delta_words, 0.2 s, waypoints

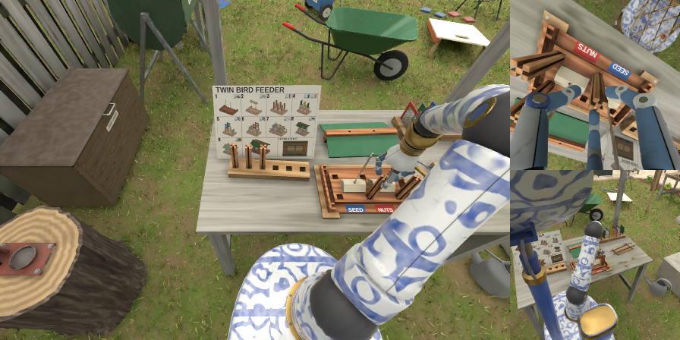R 434 635 428, 1 100 2, -100 1 3, 41, tips 0 -32 147, 24 12 147, -24 12 147. Base. Head 0 54. Camera 1593, 0 81 59, 100 0 0

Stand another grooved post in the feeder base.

R up 25 close 1t500503500i501501500m500502500 B500500500 E500500
